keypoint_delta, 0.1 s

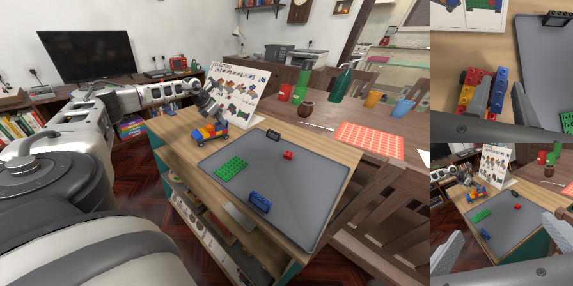R 309 48 24, -17 38 91, 98 -4 21, 110. L 28 329 625, 55 79 27, 47 -2 -88, 29. Base. Head 46 36. Camera 429, 0 59 81, 100 0 0

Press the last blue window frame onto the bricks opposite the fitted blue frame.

R500500500 L503477484502501489508500493 B500500500
